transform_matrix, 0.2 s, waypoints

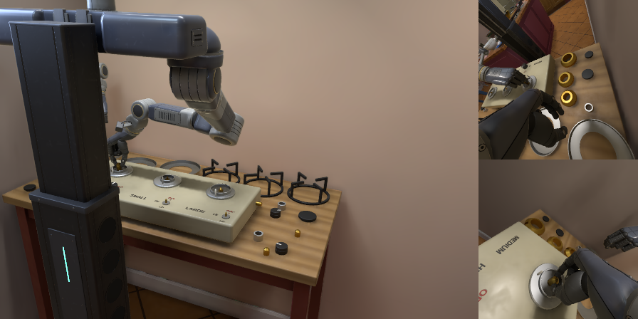R 307 219 110, -1 -1 -100, 0 100 -1, 3, tips 13 34 124, 15 60 125, 6 44 69, -10 40 61, -21 40 55. L 473 454 158, 15 8 -99, 85 49 17, 21, tips 15 -29 124, 23 -65 125, 6 -65 126, -10 -40 66, -21 -39 60. Base. Camera -706 -613 637, 87 32 -37, 36 -93 3
right matrix: -1.000 -0.002 -0.009 0.307 -0.002 1.000 -0.011 0.219 0.009 -0.011 -1.000 0.110; gripper: 0.003; thumb: 0.013 0.034 0.124; index: 0.015 0.060 0.125; middle: 0.006 0.044 0.069; ring: -0.010 0.040 0.061; little: -0.021 0.040 0.055
left matrix: -0.500 0.853 0.151 0.473 0.866 0.494 0.079 0.454 -0.007 0.171 -0.985 0.158; gripper: 0.021; thumb: 0.015 -0.029 0.124; index: 0.023 -0.065 0.125; middle: 0.006 -0.065 0.126; ring: -0.010 -0.040 0.066; little: -0.021 -0.039 0.060
base: 0.000 0.000 0.000

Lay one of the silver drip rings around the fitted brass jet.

right matrix: -0.923 0.384 -0.004 0.306 0.384 0.923 -0.009 0.219 0.000 -0.010 -1.000 0.111; gripper: 0.000; thumb: 0.017 0.051 0.118; index: 0.019 0.041 0.118; middle: 0.006 0.044 0.067; ring: -0.010 0.040 0.060; little: -0.021 0.040 0.054
left matrix: -0.500 0.853 0.152 0.473 0.866 0.494 0.081 0.454 -0.006 0.172 -0.985 0.158; index: 0.023 -0.065 0.126
